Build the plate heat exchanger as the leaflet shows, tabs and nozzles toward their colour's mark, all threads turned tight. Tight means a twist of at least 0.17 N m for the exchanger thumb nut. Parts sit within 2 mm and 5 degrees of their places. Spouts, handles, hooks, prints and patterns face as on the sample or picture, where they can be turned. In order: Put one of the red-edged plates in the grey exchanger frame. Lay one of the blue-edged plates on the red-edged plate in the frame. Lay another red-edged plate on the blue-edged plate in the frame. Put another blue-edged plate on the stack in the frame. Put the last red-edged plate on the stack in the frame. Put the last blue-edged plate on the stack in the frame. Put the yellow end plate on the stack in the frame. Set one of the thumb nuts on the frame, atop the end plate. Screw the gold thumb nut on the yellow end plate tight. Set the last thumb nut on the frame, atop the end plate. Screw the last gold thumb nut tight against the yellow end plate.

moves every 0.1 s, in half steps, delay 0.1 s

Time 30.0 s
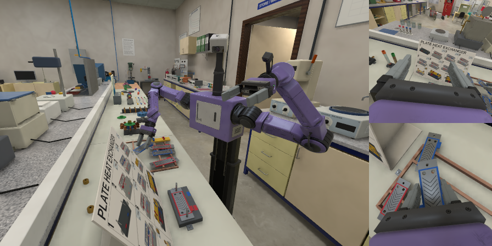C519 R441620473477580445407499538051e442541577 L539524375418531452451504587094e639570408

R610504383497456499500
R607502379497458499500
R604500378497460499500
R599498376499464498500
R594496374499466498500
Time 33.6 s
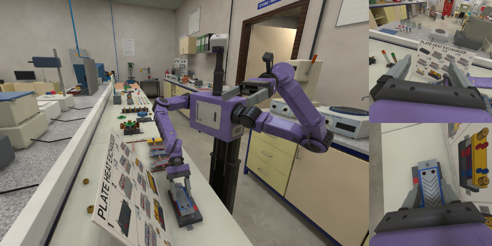C519 R501629385520580443406500467051e466559492 L539524375418531452451504587094e639570408

hold
hold
hold
R501512502
R501526502
R501534502
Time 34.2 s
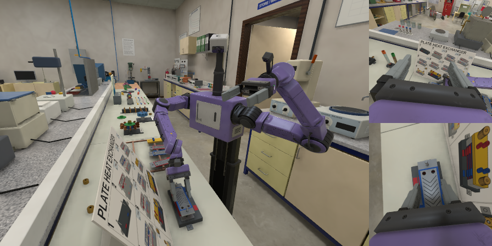C519 R501631385520580443406500467051e466560492 L539524375418531452451504587094e639570408

R500534500
hold
hold
hold
R499502503
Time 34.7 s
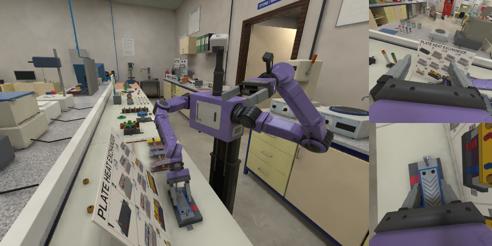C519 R501635385520580443406500467051e467562491 L539524375418531452451504587094e639570408

hold
hold
R498502501500500500516
hold
hold
R500500500
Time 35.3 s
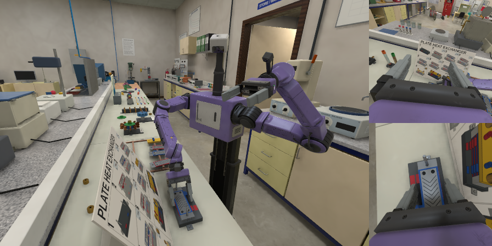C519 R500635385520580443406500467067e466562491 L539524375418531452451504587094e639570408

R500496500
R501480502
R500458504
R495432521500494500500
R489416545500486500500e456438537
R479428580502474499500e430446564
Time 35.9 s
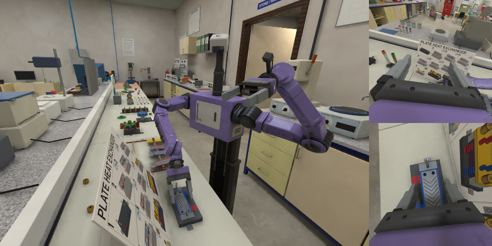C519 R500629386521580443406500466067e463557494 L539524375418531452451504587094e639570408

R471450613502464499500
R467476636502456499500
R465492647500452500500
R464502650500452500500
R464504652500452500500
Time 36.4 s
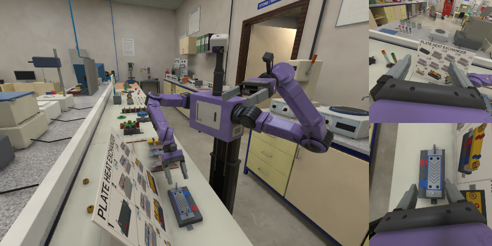C519 R495621407533580450417499445067e447553512 L539524375418531452451504587094e639570408

R463506652502450499500
R463506654502450499500
R461506655502450499500
R461506655502450499500
R461506655502450499500
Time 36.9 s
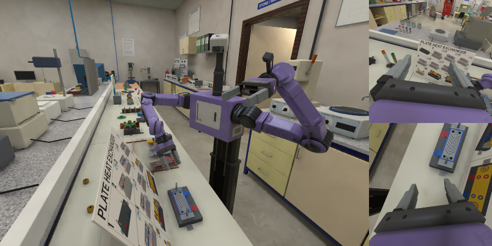C519 R487622436546580462437499422067e436556536 L539524375418531452451504587094e639570408

R463506654503450501500
R463506654502452499500
R461506653502452499500
R459506654502452499500
R459506656502450499500
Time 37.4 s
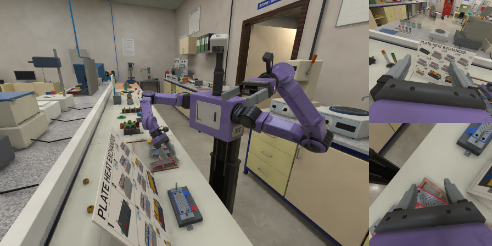C519 R480623464555580478464499407067e435557558 L539524375418531452451504587094e639570408

R459506656503450501500
R459506656503450501500
R457506655503450501500
R457506655502450499500
R459510649504452499500
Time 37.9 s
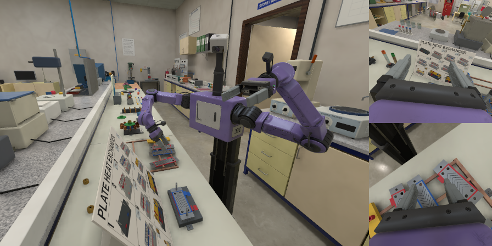C519 R473624490558581494492499400067e438557574 L539524375418531452451504587094e639570408

R463516635504456499500
R472528602504468499500
R481536565502478499500
R491532533
R497522514
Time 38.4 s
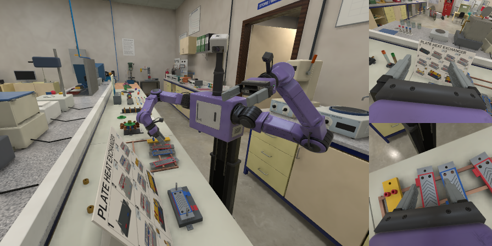C519 R466628514558581510518499402067e444559588 L539524376418531452451504587094e639570408

hold
hold
hold
hold
R498514501
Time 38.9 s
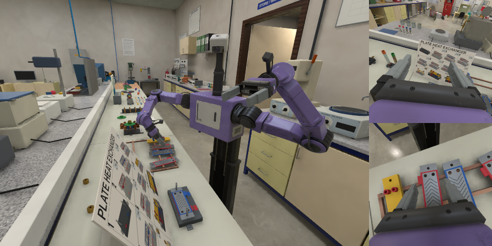C519 R466630515558581511520500402067e444559588 L539524375418531452451504587094e639570408

R498528501
R499538503
R499538503
R499528503
hold
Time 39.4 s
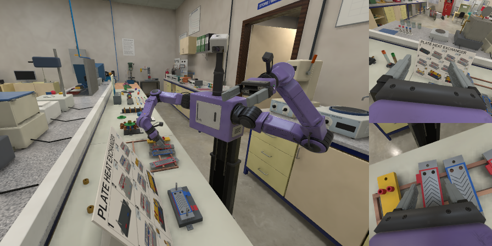C519 R465636515558581512520500402067e443560586 L539524375418531452451504587094e639570408

hold
hold
hold
R500500500500500500460
R500500500500500500460
R500500500500500500460
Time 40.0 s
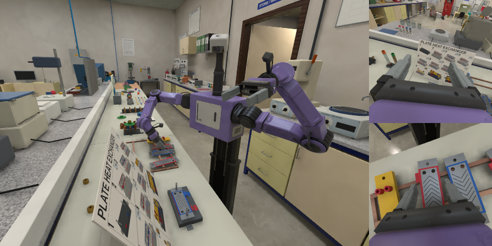C519 R465637516558581511520500402067e443560586 L539524375418531452451504587094e639570408

R500500500500500500490
R500496500500500500490
R500480500500500500490
R501458497
R505426483500506500500
R512404464500512500500
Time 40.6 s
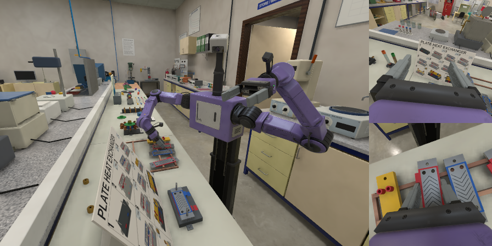C519 R465633515558581511519500402051e444559588 L539524375418531452451504587094e639570408

R522408428500522500500
R531428395502532499500
R541456368502540499500
R543476352499546498500
R545490345497548499500
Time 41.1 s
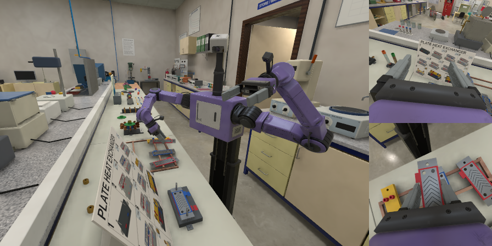C519 R470619500558581503503501400051e439554578 L539524375418531452451504587094e639570408

R546496342497550499500
R546498342497550499500
R546500342497552499500
R544500343497552499500
R544500341497552499500
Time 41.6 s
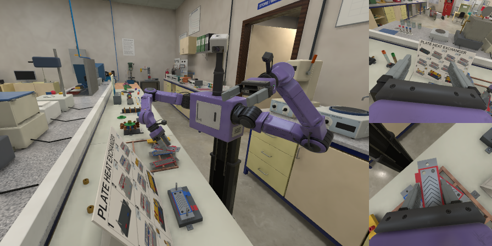C519 R478618470556581484472501404051e435553557 L539524375418531452451504587094e639570408

R542498342497550499500
R544500343498550501500
R542500342498550501500
R542500344498550501500
R542500344498550501500
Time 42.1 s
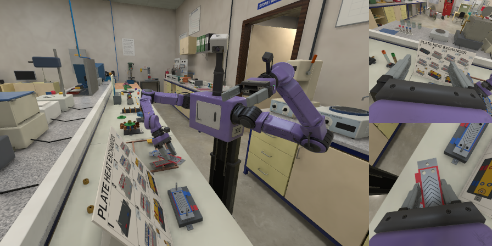C519 R486618441548581467443501418051e437552534 L539524375418531452451504587094e639570408

R542498344496550500500
R541498344496550501500
R541498344496550500500
R539498345498550501500
R539500347498550501500
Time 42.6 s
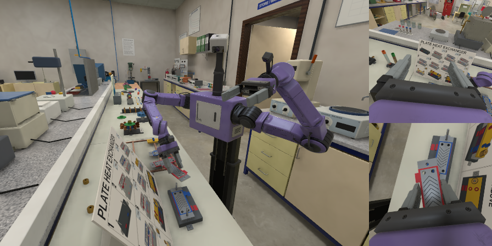C519 R493618415537581455422501437051e445551515 L539524375418531452451504587094e639570408

R536504356498546501500
R532510373496542501500
R524522408496530501500
R513532442498520501500
R505528473498510501500
